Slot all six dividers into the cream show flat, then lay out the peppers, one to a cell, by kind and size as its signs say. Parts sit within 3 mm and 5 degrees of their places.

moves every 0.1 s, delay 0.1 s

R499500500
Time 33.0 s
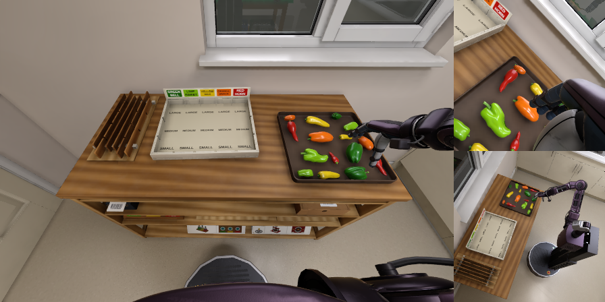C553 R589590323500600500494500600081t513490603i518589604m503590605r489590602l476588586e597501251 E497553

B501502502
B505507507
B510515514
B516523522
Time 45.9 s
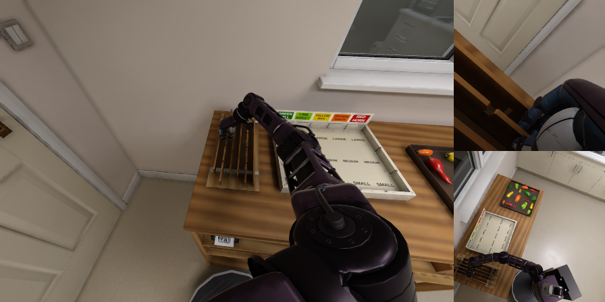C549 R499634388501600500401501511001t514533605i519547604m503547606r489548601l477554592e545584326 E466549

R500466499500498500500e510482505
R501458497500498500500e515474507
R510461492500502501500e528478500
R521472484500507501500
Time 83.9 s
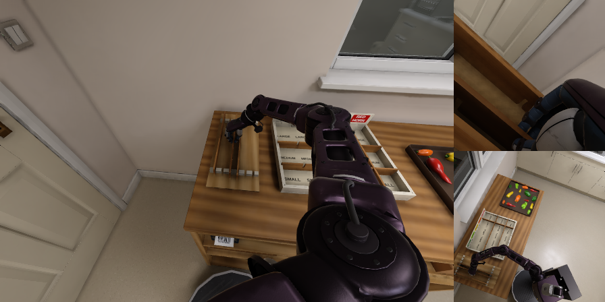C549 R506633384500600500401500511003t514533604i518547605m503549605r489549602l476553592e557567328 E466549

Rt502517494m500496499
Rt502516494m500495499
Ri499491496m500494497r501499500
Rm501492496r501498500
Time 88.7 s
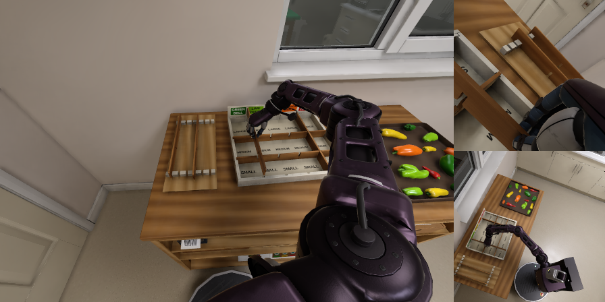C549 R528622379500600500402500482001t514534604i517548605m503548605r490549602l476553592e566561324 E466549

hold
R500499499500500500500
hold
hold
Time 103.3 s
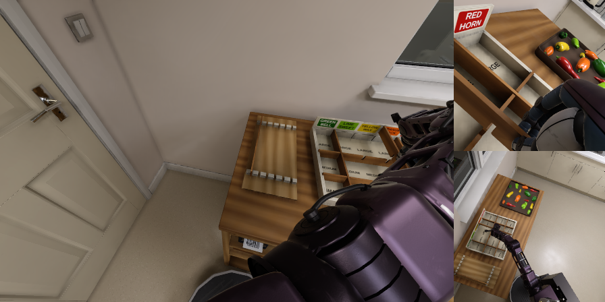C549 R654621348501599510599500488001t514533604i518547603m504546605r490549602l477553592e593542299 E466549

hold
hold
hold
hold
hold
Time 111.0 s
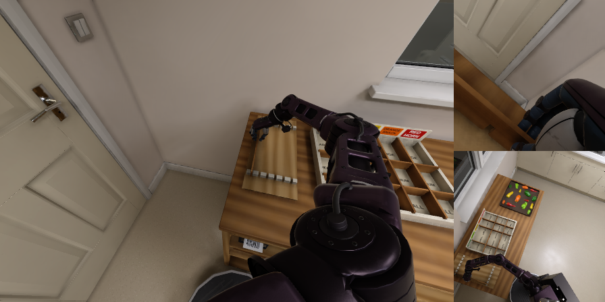C549 R533633386500600500403500525011t513527604i518551605m504551605r490552602l477554592e569570321 E466549

Rt501512498i500491497m500496500r500496500
hold
Ri500492497
Rt501513496i500492496
Rt501516494m499496499
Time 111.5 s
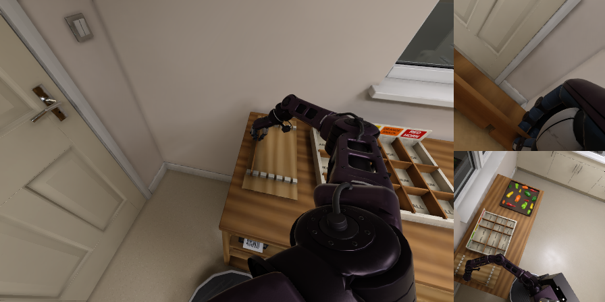C549 R533633386500600500403500525003t514533604i518547604m504548606r490549603l477554592e569570321 E466549

Ri499492497m499495499r499500499
Rm499494498
Rm501493497
Rt502515494r499499499
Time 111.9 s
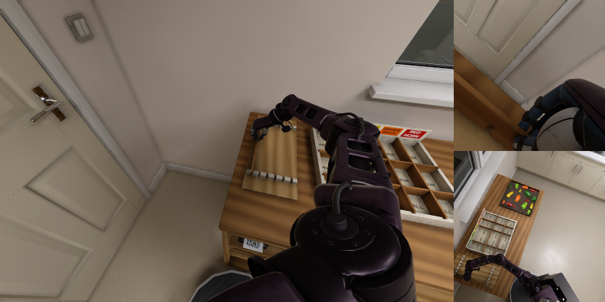C549 R533633386500600500403500525001t513534604i518547604m502548606r489549602l477554592e569570321 E466549

hold
hold
R499492500
R499481500500499500500
R499464499
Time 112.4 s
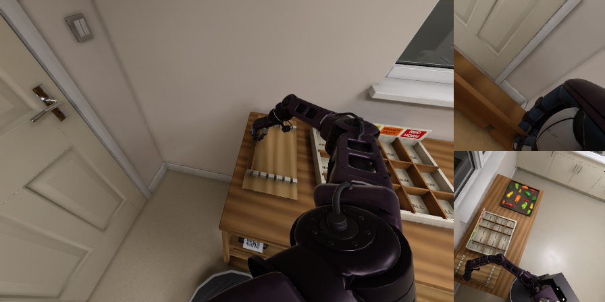C549 R533632386500600500403500525001t514534604i518547604m503548606r488549601l477554592e569570321 E466549

R500449499500498500500e509477500
R501441499500500500500
R503442501500503500500
R508454504500512500500
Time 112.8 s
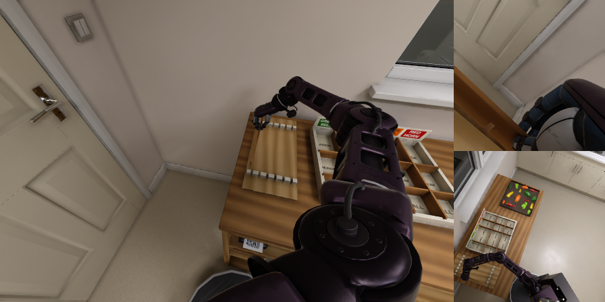C549 R533611386500600500403500524001t514534604i518548604m503547606r488548601l477554592e574560320 E466549

R514468508500521500500
R517482510500527500500
R518492511500529500500
R519498512500531500500
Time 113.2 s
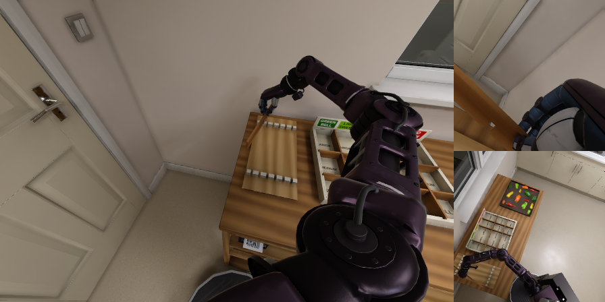C549 R539600390500600500414500551001t514534604i518548604m503547606r488548601l477554592e579556316 E466549

R518500512500531500500
R518499512500531500500
R518499511500531500500
R518499509501531500500
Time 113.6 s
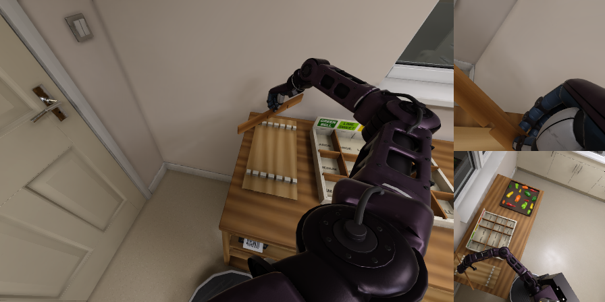C549 R546600395500600500439501580001t514534604i518548604m503547606r488548601l477554592e581555314 E466549

R517500507501531500500
R517499505500531500500
R517499503500531500500
R516499501500531500500
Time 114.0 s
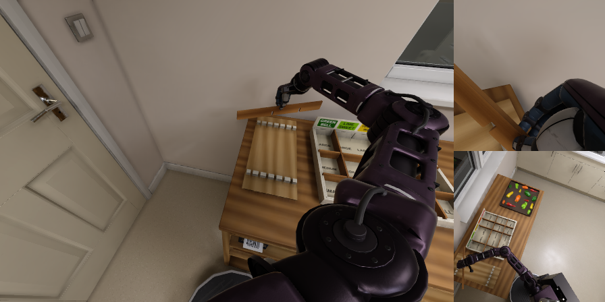C549 R553600398500600500479500598001t514534604i518548604m503547606r488548601l477554592e583554313 E466549

R515499498500531500500
R515499496500532500500
R515499494500531500500
R514499492500531500500
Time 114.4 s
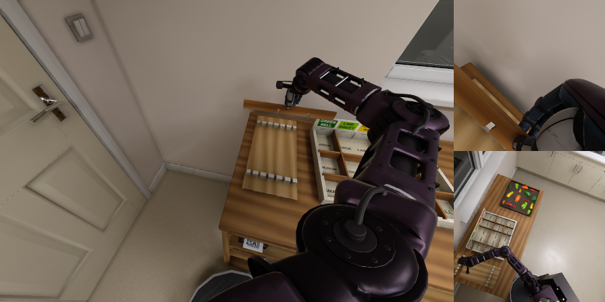C549 R560600398500600500523500597001t514534604i518548604m503547606r488548601l477554592e583554313 E466549

R513499490500529500500
R510500491500523500500
R507500494500516499500
R505500495500512499500
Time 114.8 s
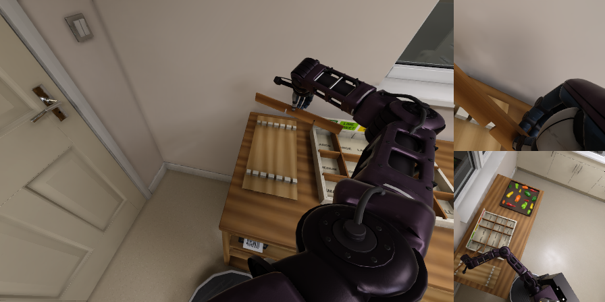C549 R566600395500600500559500581001t514534604i518548604m503547606r488548601l477554592e582555314 E466549

R504499495500511500500
R503499495500511500500
R503499495500511500500
R505499495500512500500
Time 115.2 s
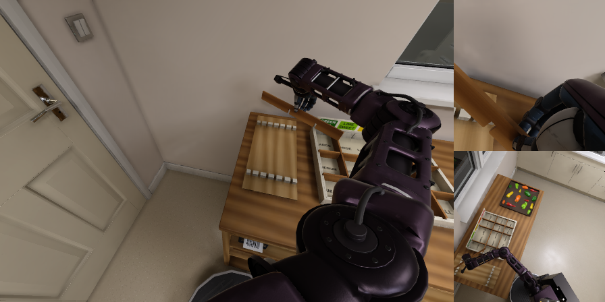C549 R568600393500600500571500570001t514534604i518548604m503547606r488548601l477554592e581555315 E466549

R506500495500513500500
R506499495500513500500
R506499495500513500500e492480505
R509501495499516499500e488479508
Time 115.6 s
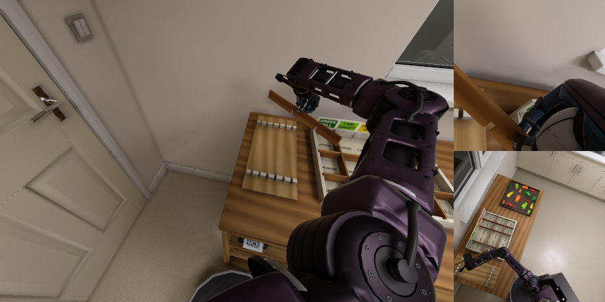C549 R570600392500600500582500557001t514534604i518548604m503547606r488548601l477554592e579548316 E466549

R512503496499522499500e482479511
R512505500500521499500e481488512
R508506505500514500500e483498512
R504507506500506500500e488504509
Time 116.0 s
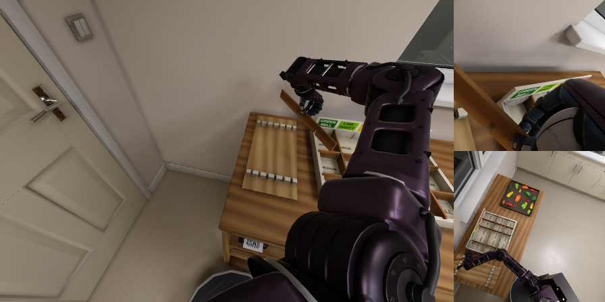C549 R574601391500600500594500533001t514534604i518548604m503547606r488548601l477554592e573541320 E466549

hold
hold
hold
hold
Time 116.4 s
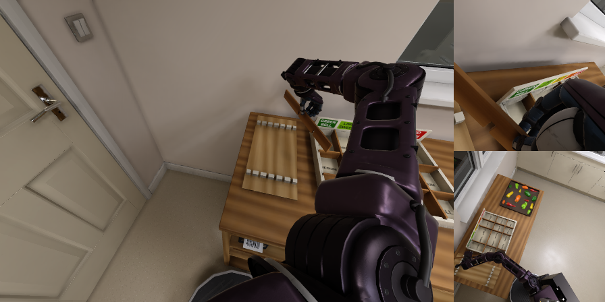C549 R576603393500600500596500528001t514534604i518548604m503547606r488548601l477554592e570541322 E466549

B500500499
R500499499 B501501491
B503503476
B505506459
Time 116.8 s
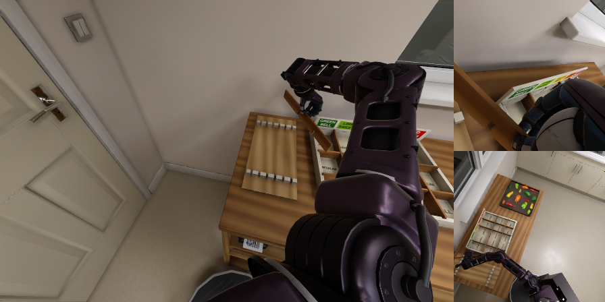C549 R576603393500600500596500528001t514534604i518548604m503547606r488548601l477554592e571541322 E466549

B506508445
B507509435
B509509428
B509509427
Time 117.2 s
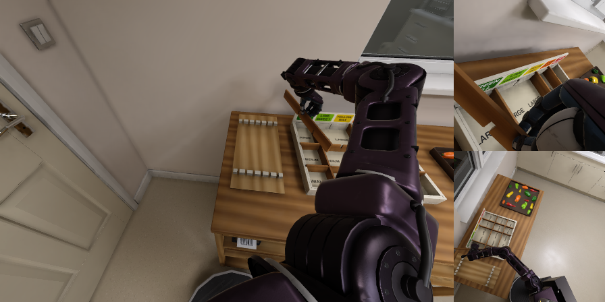C549 R576603393500600500596500528001t514534604i518548604m503547606r488548601l477554592e571541322 E466549

B509509429
B508509433
B506508443
B504505458
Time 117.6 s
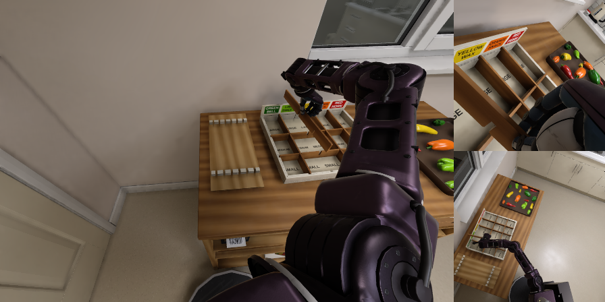C549 R576603393500600500596500528001t514534604i518548604m503547606r488548601l477554592e571541322 E466549

B503503473
B502501488
hold
hold
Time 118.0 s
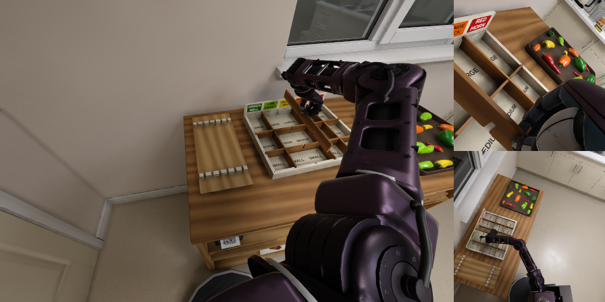C549 R576603393500600500596500528001t514534604i518548604m503547606r488548601l477554592e571541322 E466549

hold
hold
R499505500
R499511502500499500500
